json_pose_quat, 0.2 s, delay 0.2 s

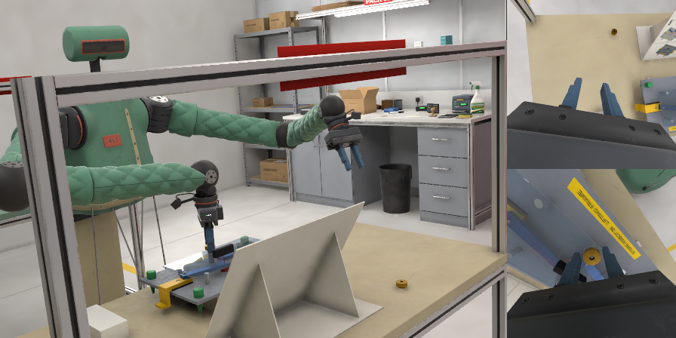R 647 -138 109, 0 0 -100, -73 68 0, 40. L 904 283 274, 48 -26 -84, -48 -88 0, 36. Base. Camera 1702 -1301 616, -59 78 -18, 80 59 -8
{"right": {"position": [0.647, -0.138, 0.109], "rotation": [0.000, 0.400, -0.916, 0.001], "gripper": 0.040}, "left": {"position": [0.904, 0.283, 0.274], "rotation": [0.069, 0.929, -0.238, 0.277], "gripper": 0.036}, "base": [0.000, 0.000, 0.000]}

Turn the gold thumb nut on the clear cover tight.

{"right": {"rotation": [0.001, 0.384, -0.923, 0.000], "gripper": 0.000}}
